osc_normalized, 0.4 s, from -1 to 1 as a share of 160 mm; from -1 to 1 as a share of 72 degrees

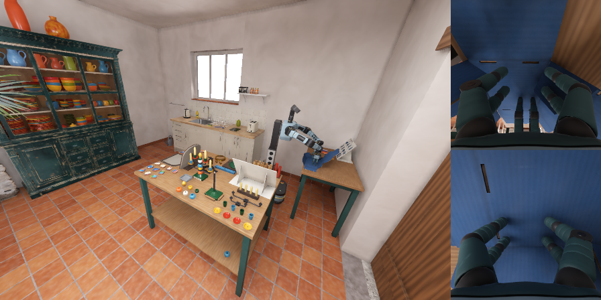R 474 -80 17, 0 0 -100, 13 99 0, 57, tips 18 -36 131, 19 37 131, -19 36 131, -19 -36 131. L 490 68 45, -4 -25 -97, 99 -13 0, 56, tips 19 37 131, 19 -36 131, -19 -36 131, -19 35 131. Base. Camera 70 -2264 958, -36 84 -40, 91 41 5

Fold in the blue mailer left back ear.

[0.001, -0.003, -0.001, 0.000, 0.000, 0.000, -0.02, 0.000, 0.000, 0.000, 0.000, 0.000, 0.000, 0.000, 0.000, 0.000, 0.000, 0.000, 0.000, 0.031, 0.102, 0.159, 0.000, 0.000, 0.000, -0.01, 0.000, 0.000, 0.000, 0.000, 0.000, 0.000, 0.000, 0.000, 0.000, 0.000, 0.003, 0.006, 0.000, 0.000, 0.000]
